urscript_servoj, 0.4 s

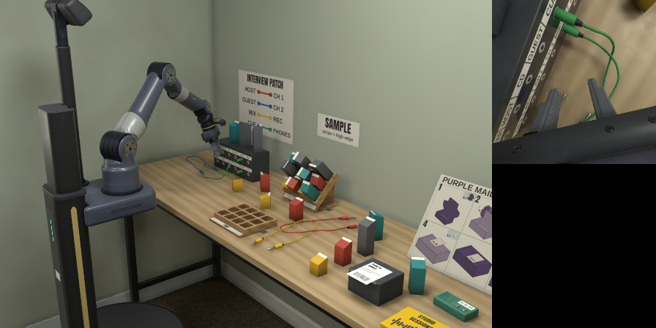R joints -22 54 66 -23 55 84, 624 148 118, 22 -25 -94, -76 -65 -1, 40. Torso joints 533. Base. Camera -781 -1901 884, 58 75 -31, 79 -61 -1
servoj([-0.3764, 0.9453, 1.1566, -0.3947, 0.9547, 1.4623])
rq_move(163)
set_torso([0.533])
set_base([0.000, 0.000, 0.0000])

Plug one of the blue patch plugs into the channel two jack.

servoj([-0.4448, 1.0200, 1.0399, -0.3813, 1.1224, 1.7966])
